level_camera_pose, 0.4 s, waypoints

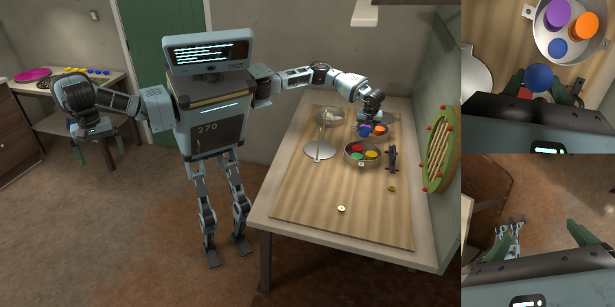R -450 545 788, 0 100 0, -92 0 -39, 110. L 630 855 1335, 7 97 25, 96 1 -30, 55. Base. Camera 973, -4 58 81, 100 7 0
R388636447500600500408500461110 L657714584507597525596501470055 B500500500

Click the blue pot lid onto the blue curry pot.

L673714598506597525596501473045
